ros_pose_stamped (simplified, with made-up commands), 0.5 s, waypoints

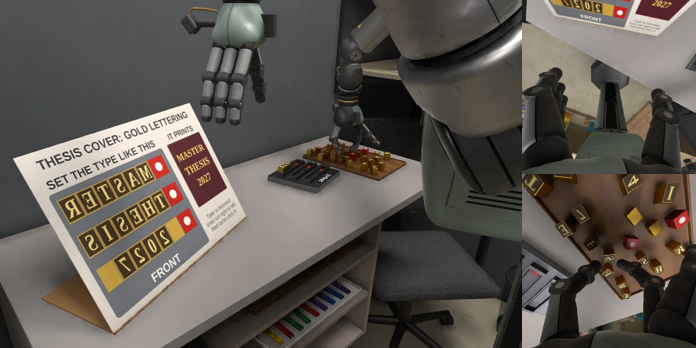R 340 -589 907, -4 -4 -100, -73 -68 6, 23, tips 0 -21 145, 23 102 129, 0 19 146, -23 101 131. L 408 51 1179, 0 0 -100, 0 -100 0, 126, tips 0 76 145, 23 -74 147, 0 -74 147, -23 -74 147. Base. Camera 147 613 1316, 35 -85 -39, -92 -38 1
right_pose: {position: {x: 0.3395, y: -0.5890, z: 0.9070}, orientation: {x: 0.917, y: -0.397, z: -0.011, w: 0.029}}
right_gripper: {position: 0.0225}
right_thumb: {thumb_x: 0.0000, thumb_y: -0.0210, thumb_z: 0.1447}
right_index: {index_x: 0.0230, index_y: 0.1021, index_z: 0.1293}
right_middle: {middle_x: 0.0000, middle_y: 0.0192, middle_z: 0.1461}
right_ring: {ring_x: -0.0230, ring_y: 0.1007, ring_z: 0.1310}
left_pose: {position: {x: 0.4081, y: 0.0507, z: 1.1790}, orientation: {x: -1.000, y: 0.000, z: 0.001, w: 0.001}}
left_gripper: {position: 0.1261}
left_thumb: {thumb_x: 0.0000, thumb_y: 0.0757, thumb_z: 0.1449}
left_index: {index_x: 0.0230, index_y: -0.0740, index_z: 0.1466}
left_middle: {middle_x: 0.0000, middle_y: -0.0740, middle_z: 0.1466}
left_ring: {ring_x: -0.0230, ring_y: -0.0740, ring_z: 0.1466}
base: {forward: 0.0000, left: 0.0000, turn_left: 0.000}

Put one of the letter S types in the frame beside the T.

right_pose: {position: {x: 0.3379, y: -0.5908, z: 0.9035}, orientation: {x: 0.920, y: -0.391, z: -0.011, w: 0.031}}
right_gripper: {position: 0.0228}
right_thumb: {thumb_x: 0.0000, thumb_y: -0.0210, thumb_z: 0.1446}
right_index: {index_x: 0.0230, index_y: 0.1021, index_z: 0.1292}
right_middle: {middle_x: 0.0000, middle_y: 0.0193, middle_z: 0.1461}
right_ring: {ring_x: -0.0230, ring_y: 0.1033, ring_z: 0.1284}
left_pose: {position: {x: 0.4079, y: 0.0508, z: 1.1791}, orientation: {x: -1.000, y: 0.000, z: 0.001, w: 0.000}}
base: {forward: 0.0000, left: 0.0001, turn_left: 0.000}
